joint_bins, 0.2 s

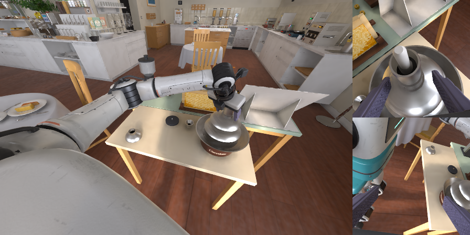R joints -8 81 50 123 -35 95 -55, 259 -244 438, 2 74 -67, 96 17 22, 128. L joints 79 27 -73 89 -123 78 45, 632 84 242, 53 -14 -84, -26 -97 0, 82. Torso joints 385. Base. Head 34 42. Camera 140 46 601, 62 41 -67, 56 -83 0

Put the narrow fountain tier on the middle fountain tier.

128 128 128 128 128 128 128 255 128 143 131 157 130 138 139 164 128 128 128 128 128 128
